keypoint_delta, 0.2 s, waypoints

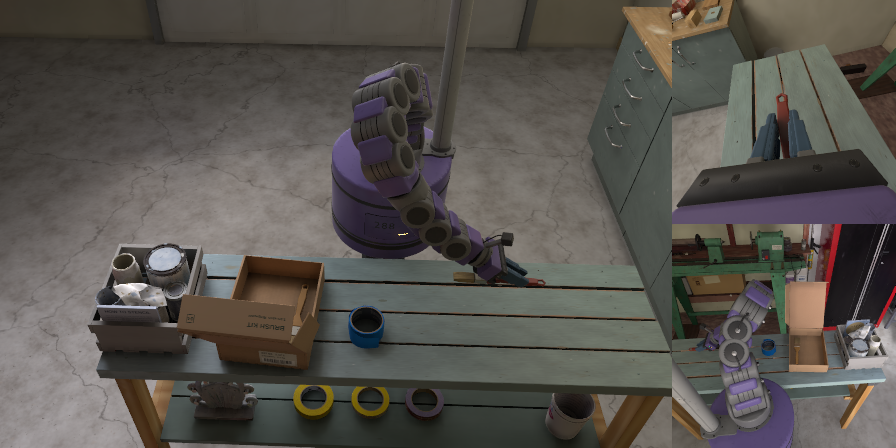R 448 1143 970, 83 56 -7, -8 -1 -100, 17. Base. Camera 1288, 0 70 71, 100 0 0

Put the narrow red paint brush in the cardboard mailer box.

R475492491502497484499498494 B500500500
